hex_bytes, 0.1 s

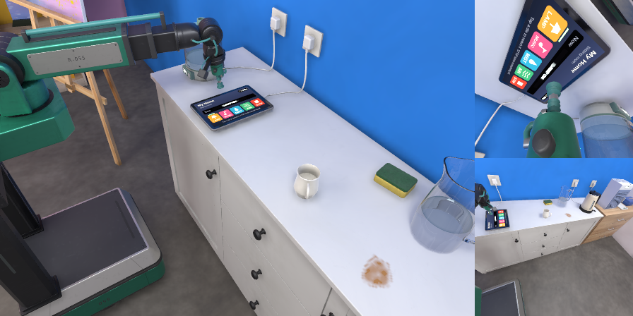R -57 638 1025, 13 99 3, -98 12 14, 40. Camera 1535, 0 69 73, 100 0 0

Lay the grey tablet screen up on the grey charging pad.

82986675487C7D57FF000
